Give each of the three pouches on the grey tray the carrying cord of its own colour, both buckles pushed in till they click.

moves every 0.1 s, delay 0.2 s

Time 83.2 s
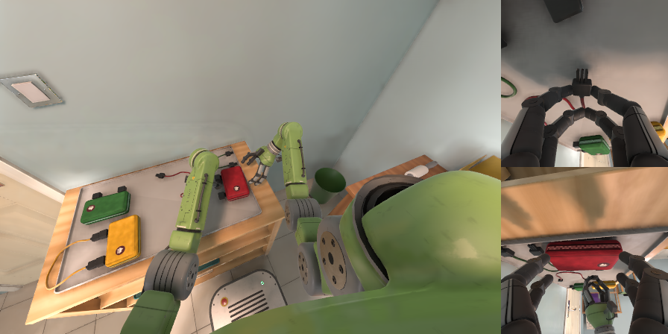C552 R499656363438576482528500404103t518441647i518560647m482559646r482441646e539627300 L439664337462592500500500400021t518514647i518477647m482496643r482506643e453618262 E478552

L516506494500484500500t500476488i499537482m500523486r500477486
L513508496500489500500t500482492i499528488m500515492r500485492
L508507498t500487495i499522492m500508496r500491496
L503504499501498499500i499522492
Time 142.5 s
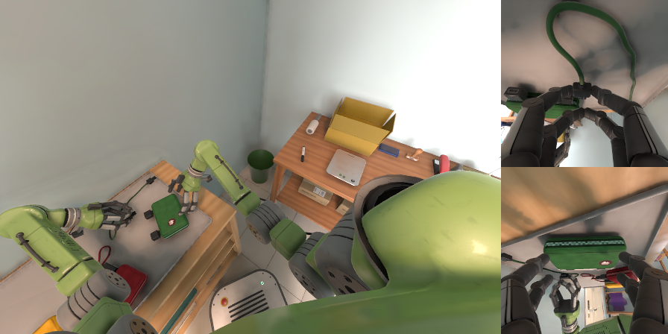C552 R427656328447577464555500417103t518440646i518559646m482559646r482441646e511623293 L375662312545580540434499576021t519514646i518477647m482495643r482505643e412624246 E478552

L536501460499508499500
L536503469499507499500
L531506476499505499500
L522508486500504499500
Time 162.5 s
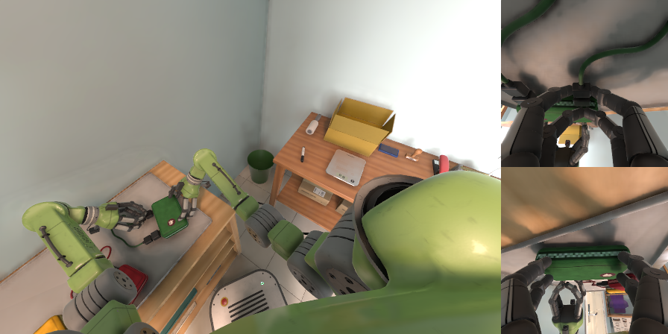C552 R425665326447577464556500417098t513444647i518558647m482559646r482441646e510626292 L386667317550580533445500583021t519514647i518477646m482495643r482505643e416621249 E478552

Rt504496499 Lt500487495i500521493m500507497r500493497
R501499499i500501500
Rt502499500 Lt500489496i500516495m500506497r500494497
R501499499 L501498499t500496499i500506499m500502499r500498499
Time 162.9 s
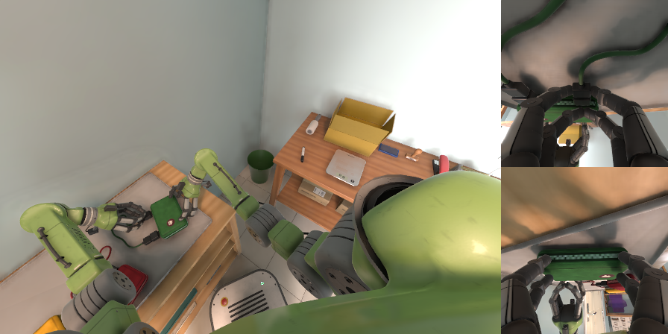C552 R425665326447577464556500417103t518440646i518559646m482559646r482441646e510626292 L386667317550580533445500583022t519515647i518476647m482494644r482506643e416621249 E478552

Lt500500499i500499500m500500499r500501500
Lt500501500i500499500m500499500r500501500
Lt500501500i500498500m500499500r500502500
Lt500502500i500498500m500498500r500502500
L501498500t500506500i500495500m500492501r500508501
L501494500t500512499i500490499m500483502r500516502
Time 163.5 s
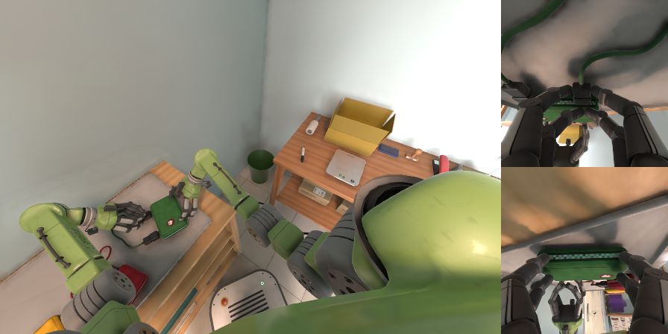C552 R425665326447577464556500417103t518440647i518559647m482559646r482441646e510626292 L386667317550580533445500583027t519517647i518474647m482492644r482508644e416621249 E478552

L501488499i500492499m500483502r500517502
L501482498i500496500m500487502r500513502
L501478498t500502500i500501500m500493501r500508501
L500479499i500503500m500496501
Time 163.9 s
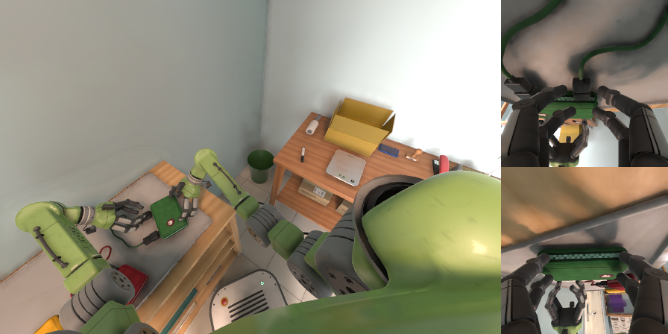C552 R425665326447577464556500417103t518440647i518559647m482559646r482441646e511626292 L386663317550580533444500583047t519528647i518465647m482476646r482524646e416619249 E478552

L500484499i500505500
L501491500i500505500
hold
hold
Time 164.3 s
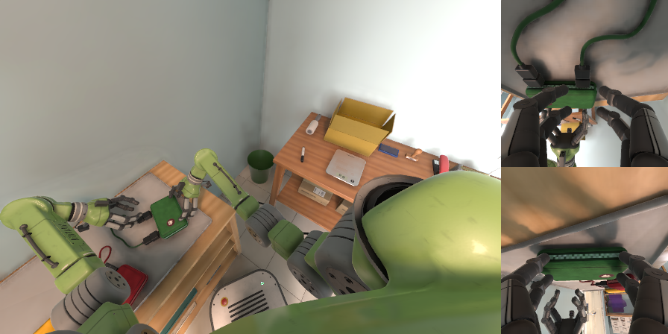C552 R425665326447577464556500417103t518440647i518559647m482559646r482441646e510626292 L386657317550580533444500583043t519529647i518470647m482472647r482528646e415616249 E478552

hold
R505496501 L499496498t500505500i500495500m500494500r500506500
R509492501 L496491497t500511500i500489500m500488500r500511500
R516482496 L492484496t500516500i500484500m500484500r500516500
R521473490 L489479494t500517500i500482500m500482500r500518500
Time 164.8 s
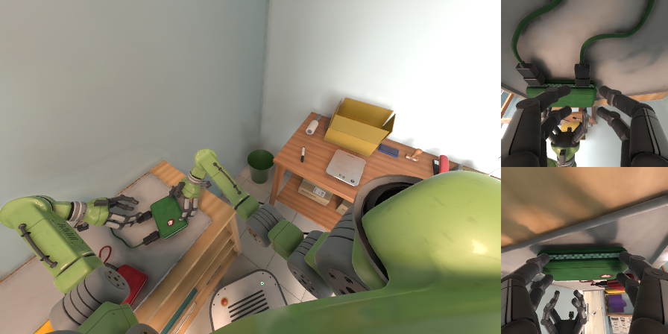C552 R426664326447576464556500417103t518440647i518559647m482559646r482441646e511626292 L385656316550580533445500583045t519531647i518470647m482470647r482530646e415615249 E478552

R525465484 L487476493t500518500i500481500m500481500r500519500
R526462480 L486474492t500515500i500483500m500483500r500517500
R525461479 L486475493
R523463480 L487476494
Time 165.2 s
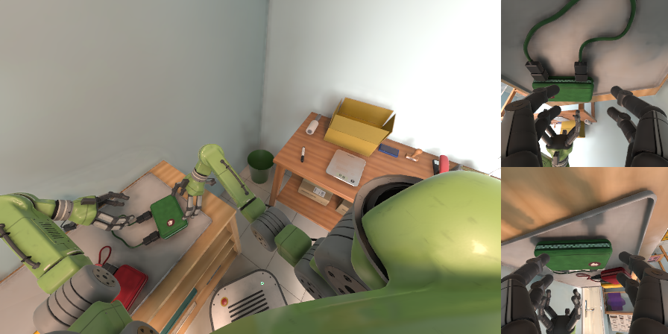C552 R434653322446577465556501417103t518440647i518559647m482559646r482441646e517625286 L380647314550580533445500583088t519552647i518449647m482448647r482551647e411607249 E478552

R518472485 L490482495
R513482490 L494488497
R507491495 L498494498
hold
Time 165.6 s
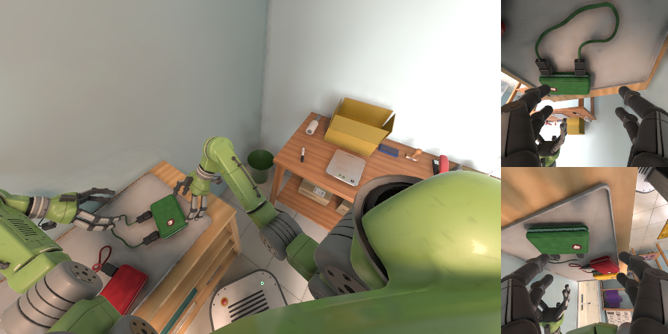C552 R442640315446577465556501417103t518440647i518559647m482559646r482441646e521622282 L374639312550580533445500583102t519559647i518441647m482441647r482559647e407601250 E478552

hold
hold
hold
hold
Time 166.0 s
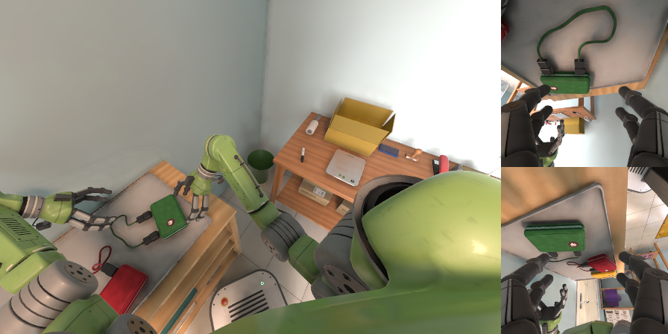C552 R443638314447577464556500417103t518440647i518559647m482559646r482441646e522621282 L374638312550580533445500583102t519559647i518441647m482441647r482559647e407600250 E478552

hold
hold
hold
hold
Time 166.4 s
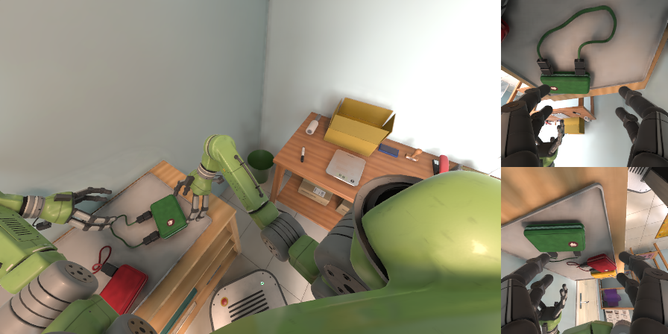C552 R443638314447577464556500417103t518440647i518559647m482559646r482441646e521621282 L374638312550580533445500583102t519559647i518441647m482441647r482559647e407600250 E478552

hold
hold
hold
hold
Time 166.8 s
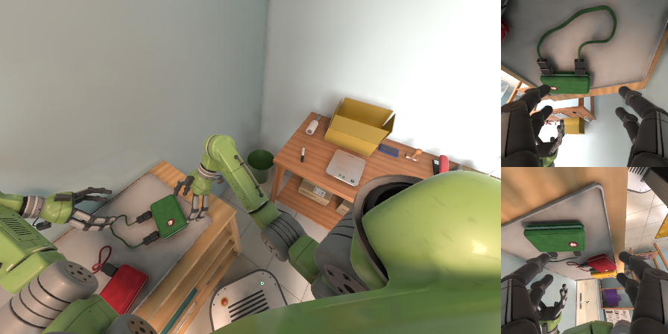C552 R443638314447577464556500417103t518440647i518559647m482559646r482441646e521621282 L374638312550580533445500583102t519559647i518441647m482441647r482559647e407600250 E478552

done
